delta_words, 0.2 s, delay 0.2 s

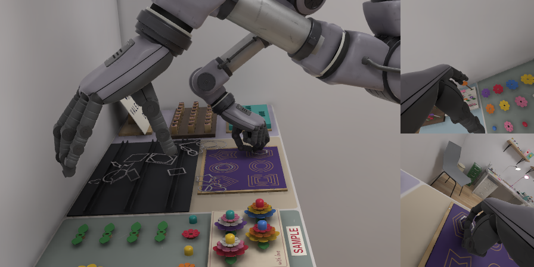R 102 495 1395, 4 100 0, 98 -4 -21, 0, tips 15 39 108, 21 52 110, 5 44 64, -12 42 57, -28 39 52. L -109 217 641, 0 100 0, 97 0 22, 96, tips 15 12 123, 26 -105 124, 5 -106 125, -16 -106 122, -40 -102 103. Base. Camera 500, -2 30 95, 100 7 0

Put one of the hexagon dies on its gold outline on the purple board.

R down 5 tipaway 0 open 1t500499500i500501500m500500500r500499500l500499501 L right 0 B500500500
